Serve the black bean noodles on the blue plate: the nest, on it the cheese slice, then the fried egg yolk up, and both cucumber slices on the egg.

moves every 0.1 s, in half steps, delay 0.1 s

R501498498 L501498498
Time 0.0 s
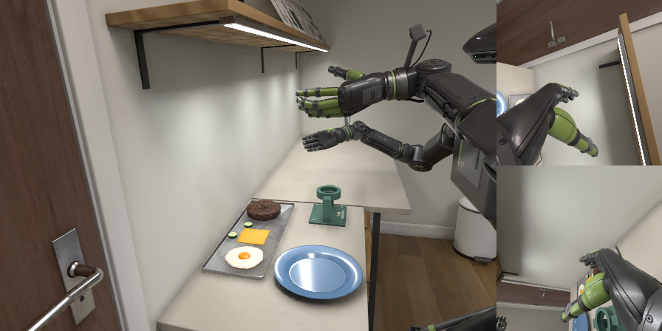C517 R561565543453484413414529542096t515488623i521606624m504606625r487607622l472604602e673601564 L536510430432484572571460558096t515512623i521394624m504394625r487393622l472396602e585533342

B500501496
B501502484
B501505469
B502507455
B502509444
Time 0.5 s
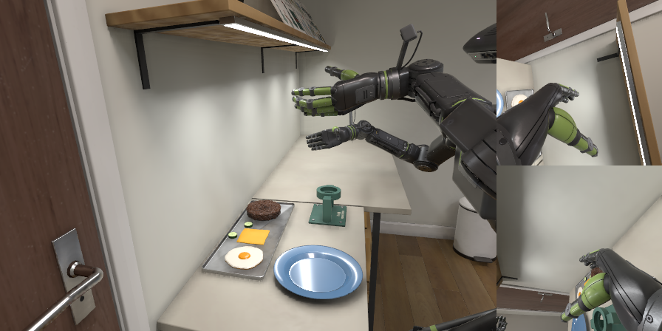C517 R569565550445484418418529549096t515488623i521606624m504606625r487607622l472604602e682601561 L534510440439484577576460552096t515512623i521394624m504394625r487393622l472396602e576533347

B503510436
B503510431
B503510431
B503510434
B503509441
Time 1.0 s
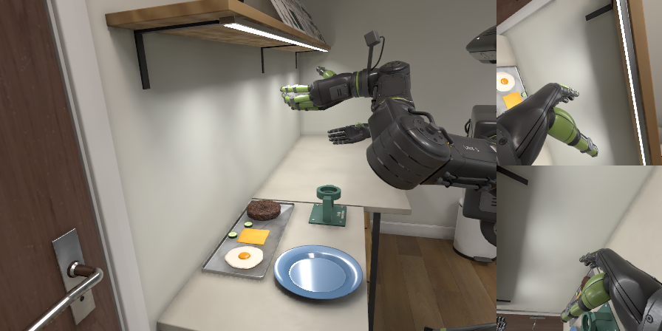C517 R596565566426484434433529568096t515488623i521606624m504606625r487607622l472604602e708601549 L534510469460484590586460531096t515512623i521394624m504394625r487393622l472396602e551533369

B502507452
B501506463
B501504477
hold
hold
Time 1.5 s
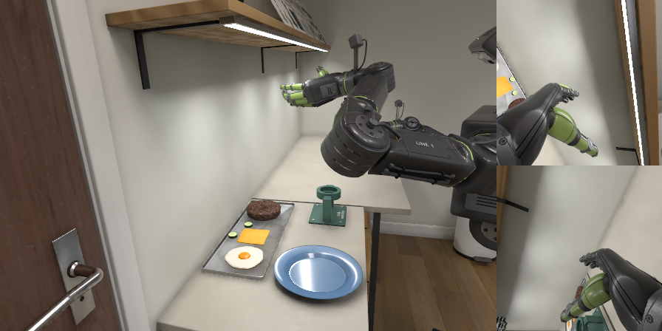C517 R609565571419484443442529576096t515488623i521606624m504606625r487607622l472604602e718601541 L536510482471484594589460520096t515512623i521394624m504394625r487393622l472396602e541533381

hold
hold
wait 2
Lt500502500i500497499m500499500
Lt500509496i500490495m500494497r500497499l500499499
Lt500516491i500483489m500487492r500492495l499494496
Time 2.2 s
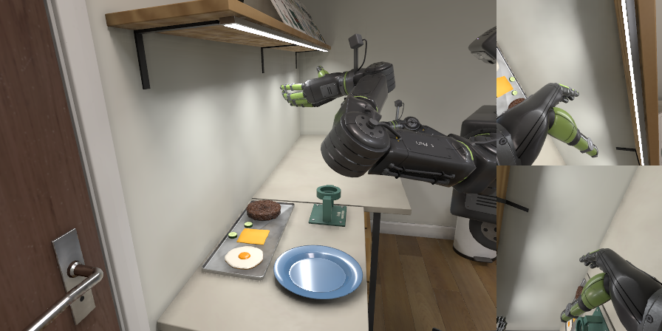C517 R609565571419484443441529576096t515488623i521606624m504606625r487607622l472604602e718601541 L536510482471484594589460520096t515515622i521391623m504392625r487393621l472396602e541533380

Lt503520487i500480485m500480486r500482488l498487490
Lt500516488i500485487m500485489r500480485l498483486
Lt501510491i500491491m500491492r500486489l498485485
Lt498504496m500494495r500493494l499491490
Lr500497497l500496495
